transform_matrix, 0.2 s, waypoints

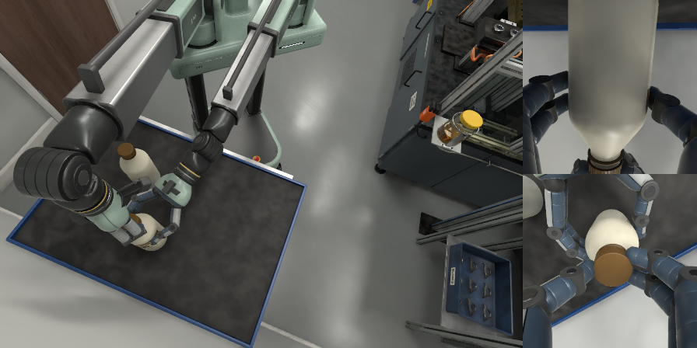R 631 -502 1143, 0 0 -100, 98 22 0, 25, tips 0 -20 145, 12 22 146, -12 22 146. L 631 -496 1063, 47 -83 -29, 87 49 0, 63, tips 0 39 145, 12 -41 147, -12 -41 147. Camera 840 -351 1705, -34 24 -91, 40 91 10
right matrix: -0.221 0.975 -0.004 0.631 0.975 0.221 0.004 -0.502 0.005 -0.003 -1.000 1.143; gripper: 0.025; thumb: 0.000 -0.020 0.145; index: 0.012 0.022 0.146; middle: -0.012 0.022 0.146
left matrix: -0.145 0.869 0.473 0.631 0.251 0.495 -0.832 -0.496 -0.957 -0.002 -0.290 1.063; gripper: 0.063; thumb: 0.000 0.039 0.145; index: 0.012 -0.041 0.147; middle: -0.012 -0.041 0.147

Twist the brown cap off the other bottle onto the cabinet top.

right matrix: -0.729 0.685 -0.006 0.631 0.685 0.729 0.002 -0.504 0.006 -0.002 -1.000 1.144; gripper: 0.011; thumb: 0.000 0.005 0.133; index: 0.012 0.002 0.138; middle: -0.012 0.002 0.139
left matrix: -0.143 0.870 0.472 0.631 0.252 0.493 -0.832 -0.496 -0.957 0.000 -0.290 1.063; gripper: 0.048; thumb: 0.000 0.009 0.137; index: 0.012 -0.015 0.141; middle: -0.012 -0.014 0.141
